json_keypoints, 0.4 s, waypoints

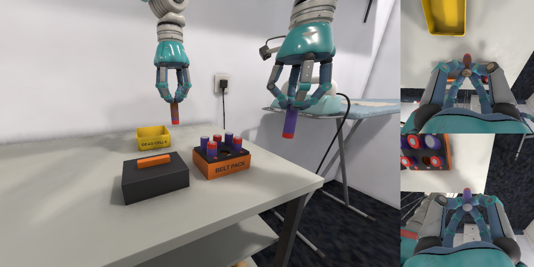R 467 -147 152, 0 0 -100, -26 -97 0, 14, tips 0 -13 120, 14 0 120, 0 14 120, -13 0 120. L 549 111 156, 0 -1 -100, 97 -26 0, 14, tips 0 14 122, 15 0 122, 0 -14 121, -13 0 121. Base. Head 5 18. Camera 171 8 184, 95 8 -31, 9 -100 0
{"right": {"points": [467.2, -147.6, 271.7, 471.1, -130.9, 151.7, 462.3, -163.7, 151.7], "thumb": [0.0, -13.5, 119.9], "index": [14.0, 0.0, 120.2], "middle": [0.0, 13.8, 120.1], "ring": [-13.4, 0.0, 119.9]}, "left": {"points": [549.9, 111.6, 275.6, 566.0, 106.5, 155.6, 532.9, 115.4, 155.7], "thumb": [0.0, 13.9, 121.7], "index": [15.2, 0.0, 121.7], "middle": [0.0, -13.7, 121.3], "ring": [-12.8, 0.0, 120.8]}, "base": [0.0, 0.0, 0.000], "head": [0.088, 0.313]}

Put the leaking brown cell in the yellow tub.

{"right": {"points": [467.7, -48.3, 276.7, 469.9, -38.1, 156.8, 464.6, -57.8, 156.7], "thumb": [0.0, 10.5, 101.9], "index": [-21.1, 1.0, 88.2], "middle": [0.0, -20.3, 88.8], "ring": [20.6, 0.0, 89.9]}, "left": {"points": [607.0, 207.8, 249.5, 616.9, 205.4, 129.5, 597.6, 210.8, 129.5], "thumb": [0.0, -7.8, 106.9], "index": [-15.8, 0.0, 98.8], "middle": [0.0, 15.1, 99.5], "ring": [15.0, 0.0, 100.9]}}
